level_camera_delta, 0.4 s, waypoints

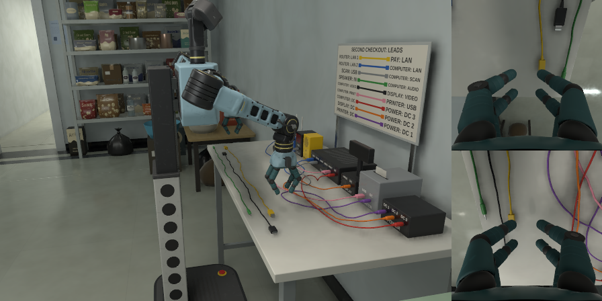R 177 464 1098, -1 100 4, 98 0 19, 30, tips 19 -23 131, 19 23 131, -19 23 131, -19 -24 131. L 23 462 1914, 0 100 -5, -98 -1 -19, 31, tips 18 23 131, 19 -24 131, -19 -23 131, -19 23 131. Base. Camera 560, -1 29 96, 100 3 0

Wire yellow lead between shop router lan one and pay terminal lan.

R502500500500500500499t500500500i500500501m500500500r500500500 L502501500500500500499i500500500m500500500r500500500 B479500499
